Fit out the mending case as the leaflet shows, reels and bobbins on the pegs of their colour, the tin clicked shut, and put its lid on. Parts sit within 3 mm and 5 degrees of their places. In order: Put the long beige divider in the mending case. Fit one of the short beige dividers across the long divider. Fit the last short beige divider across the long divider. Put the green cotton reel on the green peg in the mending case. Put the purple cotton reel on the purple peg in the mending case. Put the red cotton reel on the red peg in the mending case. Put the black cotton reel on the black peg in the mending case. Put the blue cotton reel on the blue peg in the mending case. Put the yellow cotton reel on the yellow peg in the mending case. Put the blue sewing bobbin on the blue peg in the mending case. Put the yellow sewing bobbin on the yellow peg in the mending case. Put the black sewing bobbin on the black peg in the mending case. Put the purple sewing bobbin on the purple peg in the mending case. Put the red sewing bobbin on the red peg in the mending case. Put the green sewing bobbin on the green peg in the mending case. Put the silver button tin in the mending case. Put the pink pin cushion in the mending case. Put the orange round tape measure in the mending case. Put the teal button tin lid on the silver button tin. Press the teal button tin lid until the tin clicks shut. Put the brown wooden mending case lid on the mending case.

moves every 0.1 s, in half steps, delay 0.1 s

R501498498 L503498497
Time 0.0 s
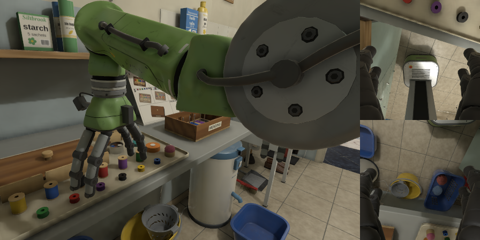C518 R569558378500600500455500411126t518426647i518574647m482574647r482426647e620521327 L470558340500600500545500589126t518574647i518426647m482426647r482574647e526504286

L506498489
L510496475
L518496453
L529494430
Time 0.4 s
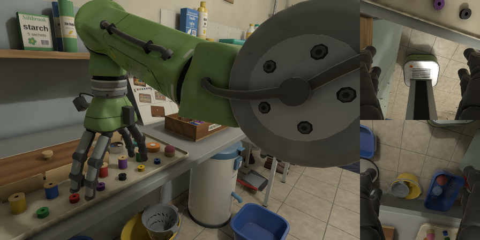C518 R569558378500600500455500411126t518426647i518574647m482574647r482426647e620521327 L471558337500600500545500589126t518574647i518426647m482426647r482574647e527506285

L536494416
L539494408
L537494408
L536496413
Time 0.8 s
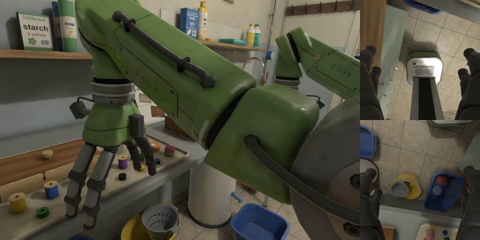C518 R569558378500600500455500411126t518426647i518574647m482574647r482426647e620521327 L479557320499600501545500589126t518574647i518426647m482426647r482574647e534517274

L529496428
L523498447
L513498469
R501500498 L506500487
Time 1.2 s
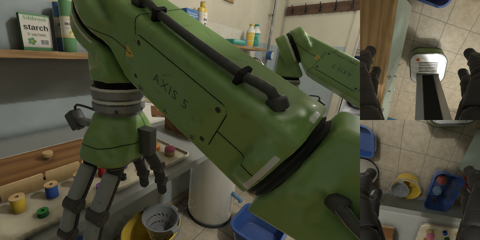C518 R569558378500600500455500411126t518426647i518574647m482574647r482426647e620521327 L484556307499600501545500589126t518574647i518426647m482426647r482574647e542522264

Le507478495
hold
L501498498
hold
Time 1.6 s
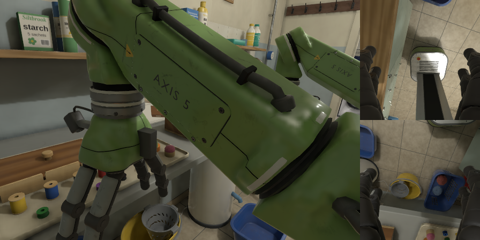C518 R569558378500600500455500411126t518426647i518574647m482574647r482426647e620521327 L484556306500600500545500589126t518574647i518426647m482426647r482574647e542521263

hold
B503496498
B508489495
B515480492
B520473488
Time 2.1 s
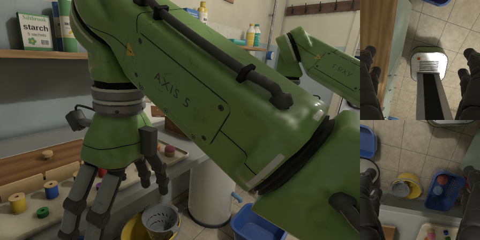C518 R569558379500600500454500411126t518426647i518574647m482574647r482426647e620521329 L484556308500600500545500589126t518574647i518426647m482426647r482574647e542521266

B526466485
B530459482
B534454480
B536449478
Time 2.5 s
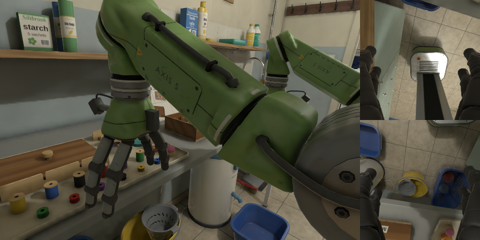C518 R570558398500600500451500413126t518426647i518574647m482574647r482426647e619521345 L483556330500600500549500587126t518574647i518426647m482426647r482574647e539521286

B539446477
B541443475
B543442474
B543441474
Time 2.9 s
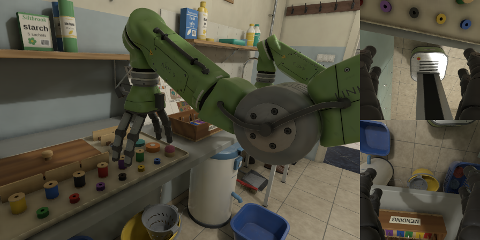C518 R575558428500600500445500416126t518426647i518574647m482574647r482426647e620521371 L483556366500600500555500584126t518574647i518426647m482426647r482574647e536521317

B542441475
B541443476
B539447477
B536451478
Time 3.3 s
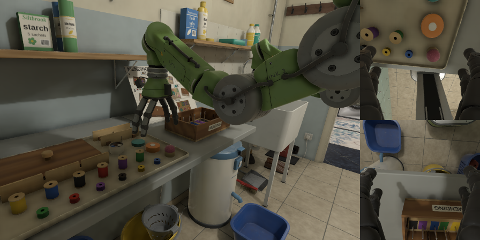C518 R582558461500600500439500421126t518426647i518574647m482574647r482426647e623521400 L486556406500600500561500580126t518574647i518426647m482426647r482574647e535521353

B532455480
B529461483
B524468486
B519475489
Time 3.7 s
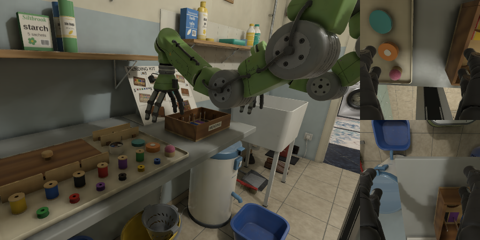C518 R589558485500600500435500424126t518426647i518574647m482574647r482426647e627521423 L490556436500600500565500576126t518574647i518426647m482426647r482574647e536521380

B513483493
B507491496
hold
hold
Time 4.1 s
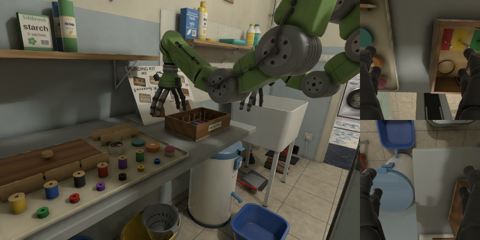C518 R593559496500600499433500426126t518426647i518574647m482574647r482426647e629521432 L492556449500600499567500574126t518574647i518426647m482426647r482574647e537521391

hold
hold
hold
R502502517500502500500 L500500503500484500500t500497500i500503500m500503500r500497500
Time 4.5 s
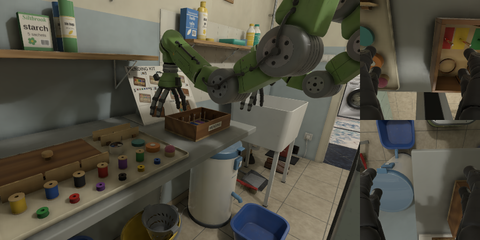C518 R593558494500600500433500426126t518426647i518574647m482574647r482426647e629521432 L492556448500600500567500574126t518574647i518426647m482426647r482574647e537521392

R501500530500504500500e489492520 L501498498500464500500t500492500i500509500m500509500r500491500
R503498541500506500500e485484531 L503498497500444500500t500488500i500512500m500512500r500488500
R502496551500508500500 L501498496500430500500t500489500i500511500m500511500r500489500
R504498561502510501500 L501500496500416500500t500492500i500511500m500511500r500489500
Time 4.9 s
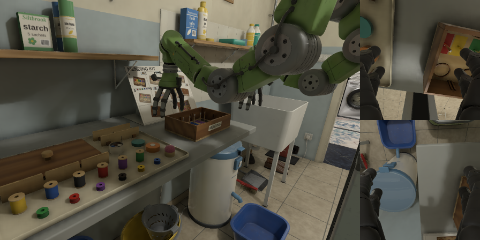C518 R593558501500600499431500427126t518426647i518574647m482574647r482426647e627520436 L492556448500600500548500587115t518566647i518435647m482435647r482565647e537521392

R504498571502512501500 L501498498500406500500t500494500i500511500m500511500r500489500
R511498574502514501500 L502498501500400500500t500495500i500511500m500511500r500489500
R520498576503516500500 L500498500500398500500t500494500i500511500m500511500r500489500
R532498571501516498500 L501500498500398500500t500493500i500511500m500511500r500489500
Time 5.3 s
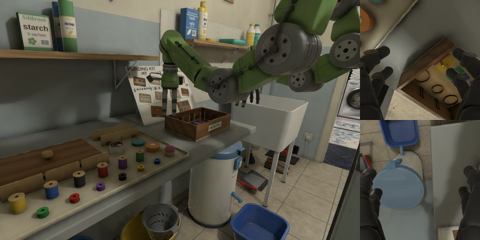C518 R593558515500600499425499433126t518426647i518574647m482574647r482426647e622519448 L492556448500600500486500599092t518556647i518448647m482448647r482552647e537521392

R540498564501518498500 L501498496500398500500t500492500i500511500m500511500r500489500
R551498558503520500500 L501498496500400500500t500492500i500512500m500512500r500488500
R558500553503520500500 L501498496500402500500t500491500i500512500m500512500r500488500
R564502545502520501500 L503498497500410500500t500491500i500511500m500511500r500489500
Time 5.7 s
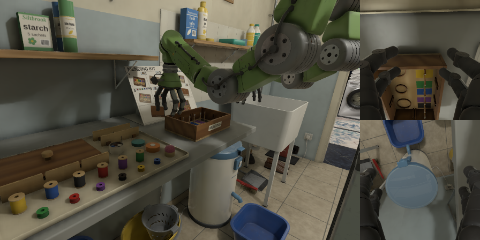C518 R601558529500600499417500444126t518426647i518574647m482574647r482426647e621518459 L492556448500600500423500564069t518547647i518461647m482461647r482539647e537521392

R569504536502522501500 L501498498500422500500t500491500i500505500m500505500r500495500
R573510524501522498500 L501500498498436499500t500488500i500504500m500504500r500496500
R577512514501520498500 L500500497500450500500t500497500i500506499m500506499r500494499
R577516504501520498500 L495498491500466500500t500487497i500521494m500521494r500479494
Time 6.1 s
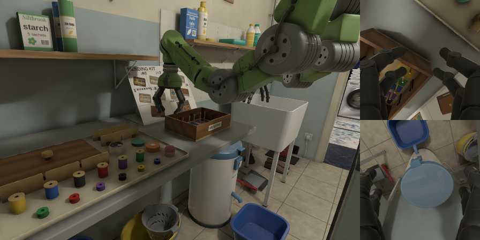C518 R615560538499600499410499457126t518426647i518574647m482574647r482426647e625518464 L492556448500600500401500513048t518535647i518470647m482470647r482530647e537521392

R578516502501522498500 L488498480500476500500t500496500i500500499m500500499r500500499
R578516500501522498500 L480500471500476500500t500497500i500494501m500494501r500506501
R578516497501520498500 L474500463500470500500
R575518497501520498500 L470500457500464500500
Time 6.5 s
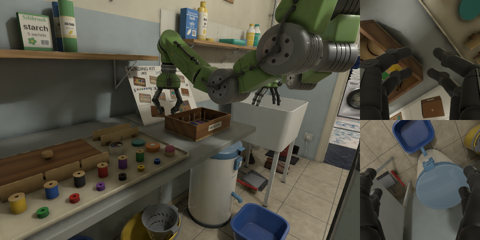C518 R631564539500600499404499471126t518426647i518574647m482574647r482426647e630520465 L490556445500600500400500491035t518527646i518477645m482477645r482523645e536521390

R574518499501520498500 L469500456500462500500
R567516498501518498500 L467500455500462500500
R559514497500516500500 L467500455500462500500
R548510495500512500500 L469502456500462500500
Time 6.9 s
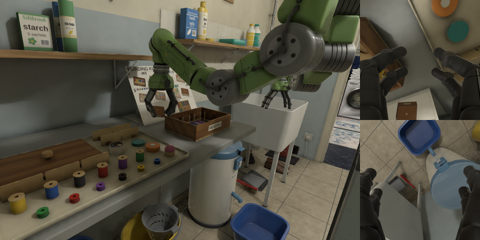C518 R646568539500600500401500484126t518426647i518574647m482574647r482426647e634522465 L484556437500600500406500465040t518528646i518472646m482472646r482528646e535522386

R537506496501508498500 L468500458500462500500
R520502498501506498500 L469500456500462500500
L467500455500462500500
L467502455500462500500
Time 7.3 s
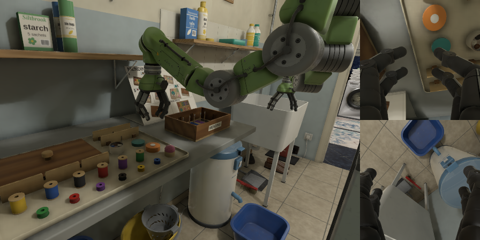C518 R654570539500600500400499491126t518426647i518574647m482574647r482426647e637522466 L477556428500600501419501441040t518528646i518472646m482472646r482528646e533522383

L469502456499462502500
L469500456499462502500
L469500456500462500500
L469500456500462500500
